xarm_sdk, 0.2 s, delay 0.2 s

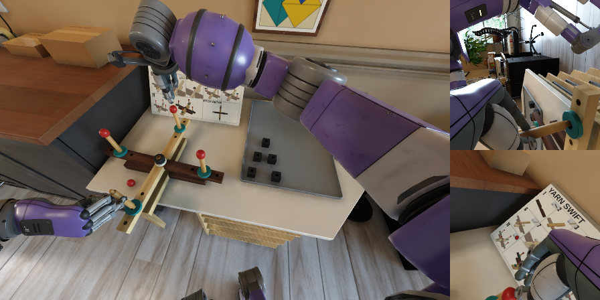R 645 3 209, 0 0 -100, 100 0 0, 6, tips 15 37 124, 24 58 125, 6 57 125, -10 40 66. L 390 171 142, 59 -59 -55, 70 71 -2, 2, tips 16 -35 124, 16 -59 125, 6 -45 62, -10 -43 56. Base. Head -18 53. Camera 184 -24 500, 58 -19 -79, -32 -95 0
right.set_servo_cartesian([644.8, 3.1, 209.1, -179.9, 0.0, 90.2])
right.set_gripper_position(53)
right.move_thumb(14.6, 36.6, 123.9)
right.move_index(24.1, 57.6, 125.2)
right.move_middle(6.3, 57.4, 125.1)
right.move_ring(-10.2, 40.0, 66.2)
left.set_servo_cartesian([390.2, 170.7, 141.7, -177.7, 56.6, 137.3])
left.set_gripper_position(22)
left.move_thumb(16.0, -34.5, 124.1)
left.move_index(15.7, -58.9, 125.5)
left.move_middle(6.5, -45.1, 62.3)
left.move_ring(-9.9, -43.1, 55.9)
base.move(0.0, 0.0, 0.0)
head.move(-18.5, 52.5)

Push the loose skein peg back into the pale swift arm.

right.set_servo_cartesian([644.8, 3.2, 208.8, -179.9, 0.0, 90.2])
right.move_thumb(14.6, 36.4, 123.9)
right.move_middle(6.2, 57.1, 125.7)
right.move_ring(-10.2, 40.0, 66.3)
left.set_servo_cartesian([389.9, 170.4, 140.0, -177.8, 56.6, 137.3])
left.set_gripper_position(0)
left.move_thumb(17.1, -42.1, 122.1)
left.move_index(16.7, -50.9, 122.9)
left.move_middle(6.4, -45.1, 62.2)
left.move_ring(-9.9, -43.2, 55.9)
base.move(0.0, -0.1, 0.0)
